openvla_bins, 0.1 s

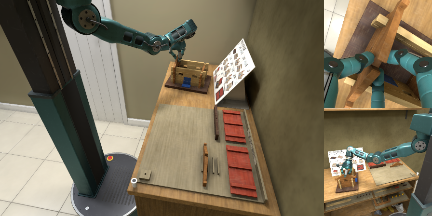R 105 -324 1263, 10 54 84, 95 20 -24, 18, tips 0 -15 153, 16 9 153, -16 9 153. Base. Camera 704, 0 -78 -62

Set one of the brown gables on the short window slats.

128 129 129 128 128 128 5 128 128 128 128 128 128 128 128 128 128 128 128
